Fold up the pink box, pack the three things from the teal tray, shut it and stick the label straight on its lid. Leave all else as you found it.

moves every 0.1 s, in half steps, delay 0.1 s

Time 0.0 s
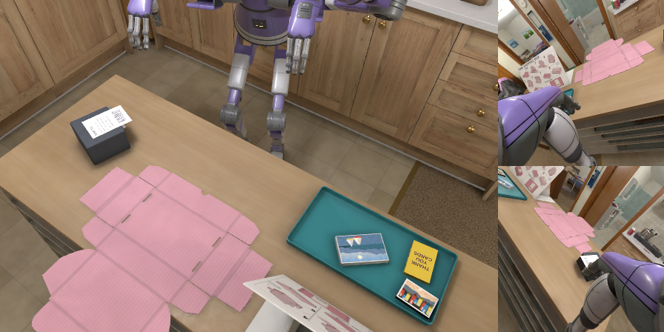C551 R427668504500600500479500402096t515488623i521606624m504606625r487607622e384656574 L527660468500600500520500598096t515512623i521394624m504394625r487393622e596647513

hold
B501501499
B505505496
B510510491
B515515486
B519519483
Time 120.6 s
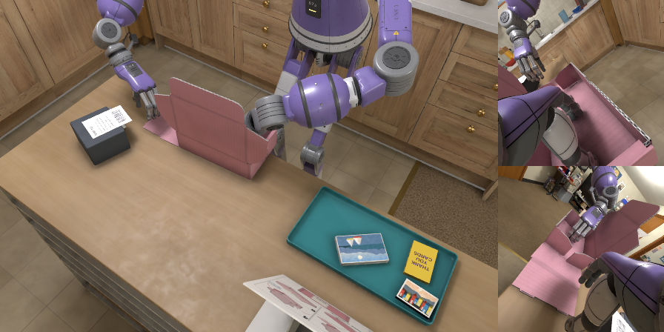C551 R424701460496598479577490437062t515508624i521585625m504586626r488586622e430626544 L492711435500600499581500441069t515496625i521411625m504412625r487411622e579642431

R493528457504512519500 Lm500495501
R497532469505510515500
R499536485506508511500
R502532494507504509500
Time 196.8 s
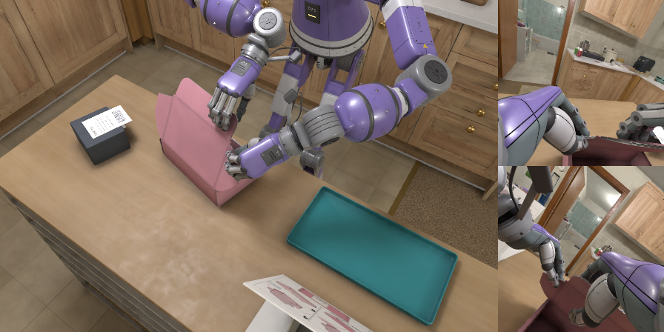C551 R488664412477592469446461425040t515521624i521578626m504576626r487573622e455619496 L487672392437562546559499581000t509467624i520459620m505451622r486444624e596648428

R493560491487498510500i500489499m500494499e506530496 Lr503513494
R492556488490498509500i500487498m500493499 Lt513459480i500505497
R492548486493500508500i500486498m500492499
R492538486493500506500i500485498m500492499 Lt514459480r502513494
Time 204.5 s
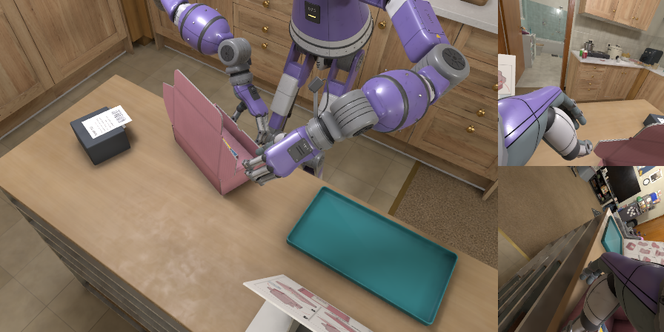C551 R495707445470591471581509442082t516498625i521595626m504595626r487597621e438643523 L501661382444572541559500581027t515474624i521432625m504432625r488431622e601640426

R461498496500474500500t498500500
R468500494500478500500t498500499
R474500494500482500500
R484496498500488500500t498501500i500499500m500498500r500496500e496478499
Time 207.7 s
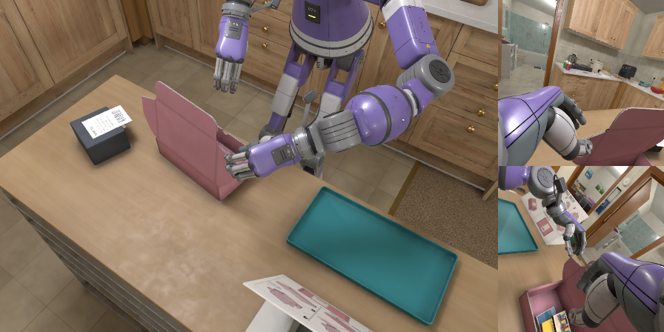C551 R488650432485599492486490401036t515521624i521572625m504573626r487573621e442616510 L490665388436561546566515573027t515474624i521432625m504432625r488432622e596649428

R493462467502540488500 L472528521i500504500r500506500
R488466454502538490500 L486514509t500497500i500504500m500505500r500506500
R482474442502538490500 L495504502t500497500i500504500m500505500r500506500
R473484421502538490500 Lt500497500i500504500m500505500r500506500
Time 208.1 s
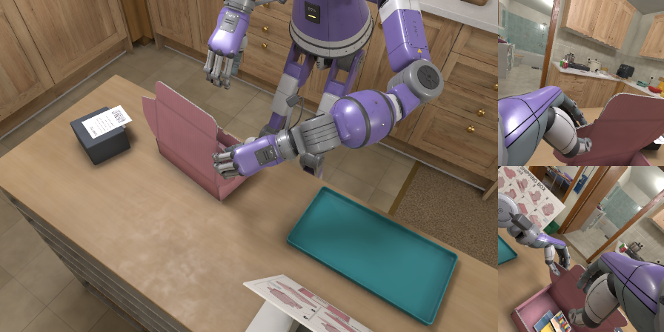C551 R486642425491600497458494409036t515521624i521573625m504573626r487573621e449611502 L483671393435561546566515573018t515470624i521437625m504437625r488439622e593652429

R465498407501536492500e563488449 Lt500497500i500505500m500505500r500506499
R467524414500530494500e558500456 Lt500497500i500505500m500505500r500506499
R475548432498522495500 Lt500497500i500505500m500505500r500505500
R490556466499512497500 Lt499496500i500505500m500505500
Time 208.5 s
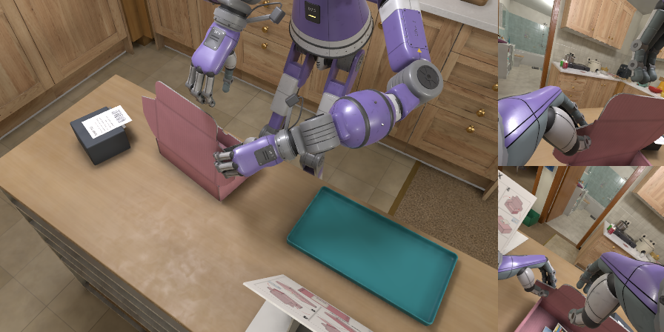C551 R480641408498600501436499423036t515521624i521573625m504573626r487573621e461609492 L483671393435561546566516573009t516467624i521442625m504443625r488446621e593652429

R500546494 Lt499496500i500505500m500505500r500499500
R504526506 Lt500496500i500504500m500503500
Lt501495499i500503499m500502499r500501499
Lt502481492i499510495m500506496
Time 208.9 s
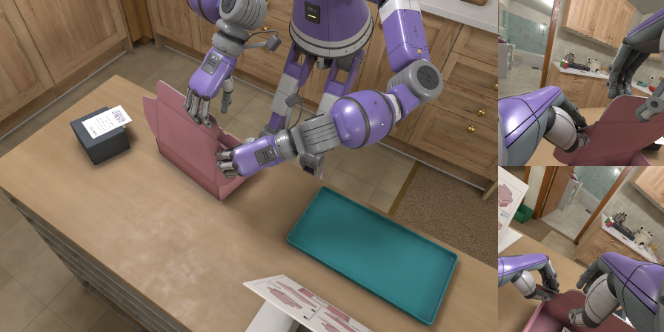C551 R480651404499600501432500427036t515521624i521573625m504573626r487573621e464614490 L483671393435561546566516573001t515464624i521447626m504448626r488447622e593652429

Lt504469484i498517491m501510494r500504498
Lt505466482i498520490m501511494r501504498
Lm501511494
R501500503 Li497520490
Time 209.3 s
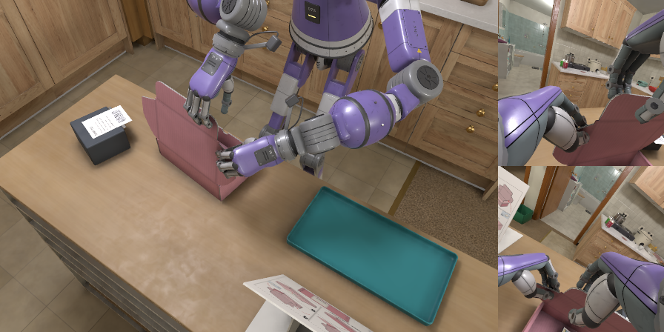C551 R480651404499600500432500426036t515521624i521573625m504573626r487573621e464614490 L483671393435561546566516573000t515461623i522449625m504449625r488449621e593652429

R507502509497498501500 Lm502511494r500503499
R515504517494498504500
R521508523491498507500m500500499
R524512526489500511500m500499499
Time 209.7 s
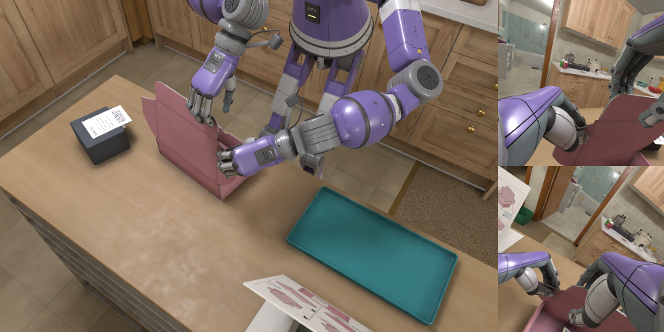C551 R481651406498600498433497426037t515521624i521573625m504573626r487573621e462615491 L483671393435561546566516573000t515461623i521449625m503449625r488449621e593652429

R522516526487500512500i500498500m500498499
R523520524487500512500e488506508
R521528523487500512500i499496500m500497499 Lt505465482i499517491r501505498
R520530521489500511500m500496499
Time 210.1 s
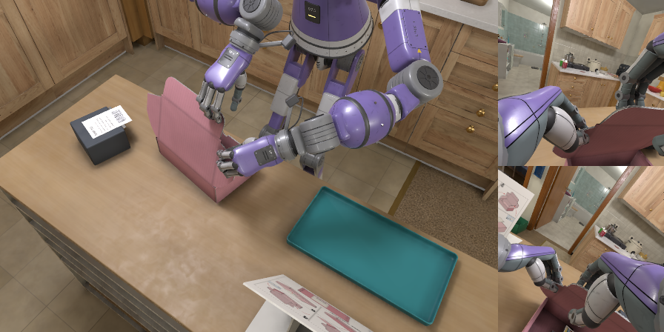C551 R485654411490599489434485427039t515521624i521575625m504575625r487573621e459617493 L483672393436561546567516573000t514462624i521451624m503449625r487448622e593652429

R512524513493500506500i499495500 Li499515492r501507497
Ri500494500
R499510502502500501500 Lt507463481i500513494
R499508502i500494499m500496500
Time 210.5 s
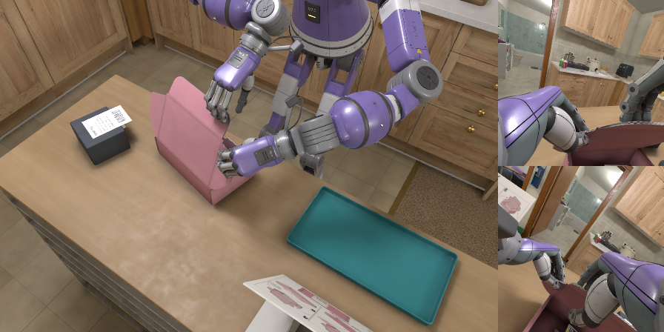C551 R488657413484597482435476428038t515521624i521575626m504574625r487573621e458619494 L483672394436561546567516573000t513464624i520453624m503449625r487447622e593653429

Ri500494499
L500492494503498499500
Ri499494499 L500492494512496492500
L498492493521492485500
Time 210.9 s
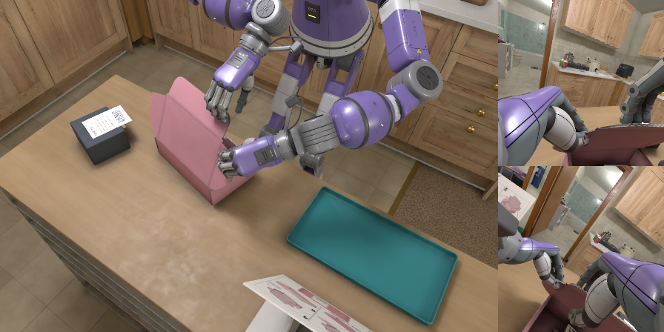C551 R487657413484597482435476428037t515521624i521574626m504572625r487573621e458619494 L483672394436561546567515573000t513464624i518452624m503449625r487447622e593653429

L498492493526488478500t509463480r502509496
Ri500494499 L498492493528486477500i501511494
L497494490528488477500
L498494493526490478500i500507496m501511494r501509495
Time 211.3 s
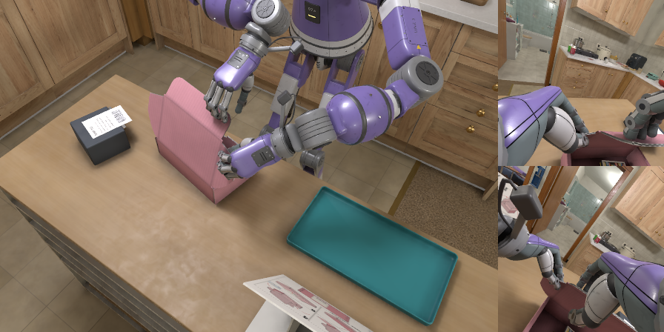C551 R487657413484597482435476428036t515521624i521573625m504572625r487573621e458619494 L483672393441562552563495578000t512465624i520455623m504449625r488445622e591648427

L500496496517494485500t511460480i498503499
L501498496509496493500i499501500
hold
Lt514460479i500503498r501510495
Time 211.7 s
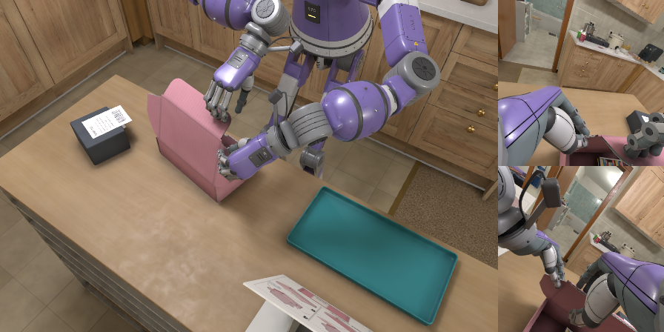C551 R487657413484597482435476428036t515521624i521572625m504573626r487573621e458619494 L483671393444561556558482579000t509466624i520456622m502447626r487443622e588645425

R504508501
R509510505503506497500 Lt515460479i499502499
R513514510505510498500m500496499
R518522514499508502500
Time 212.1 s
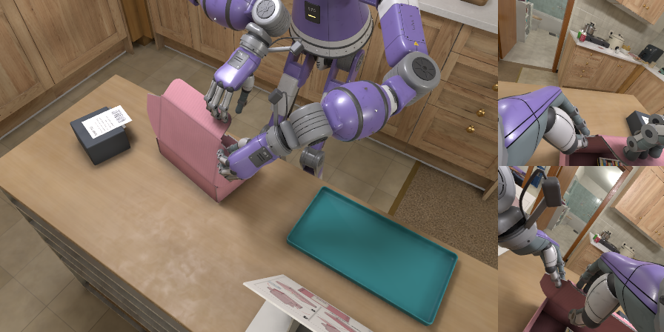C551 R488657413484597482434476429037t515521624i521572625m504574626r487573621e458619493 L483671393443561556558482579000t510466624i520456622m502447626r487443622e588645425

R518530514493502508500
R515538512489500511500i499496499m500493498
R510542508489500513500 Lt516460478i500501499m503513493
R505546504489500513500e506520496
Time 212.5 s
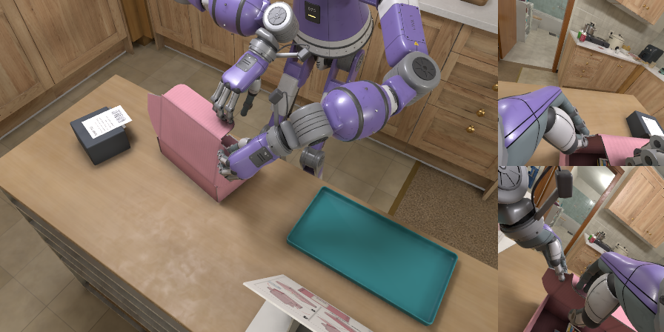C551 R491662415479595478433469432036t515521624i521570625m504573625r487573621e460622492 L483671393443561556558482579000t510466624i520456622m502447626r487443622e588645425

R500544500489500513500i500499500
R497540497489500513500m500501500 Lt515461479i500504499m504514493r502508496
R494536493489500511500i501499500m500503501
R494522493493500508500i501502500m500504501 Li500507497m504514492r501506497
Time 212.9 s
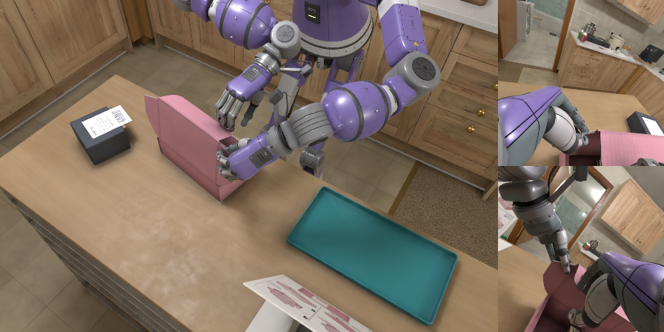C551 R491670416470590470437457436032t515521624i520569625m504568624r487573621e461626491 L483671392443561555558481580000t513463624i520452624m501447626r487446621e588645425

Ri501503501m500505502 Li500510495m504515492
Rm500505502
Rm500505502
hold
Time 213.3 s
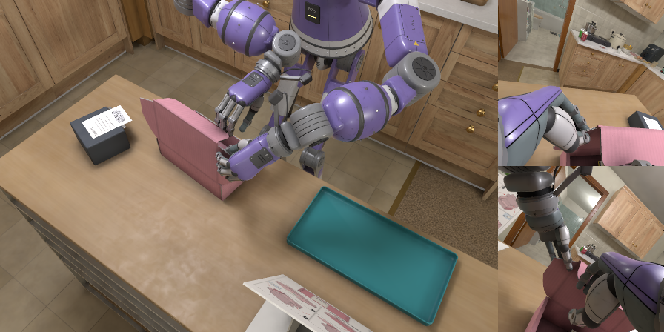C551 R490672415466588466438452438035t515521624i521572626m504570625r487573621e462628491 L483671392444561556557480580000t516462624i522451624m506448625r487446620e587644425

Rm501505501
R497504497
R492510493503492499500 L498500506497504503500
R485514490503486497500m500505501 L500500506491506507500
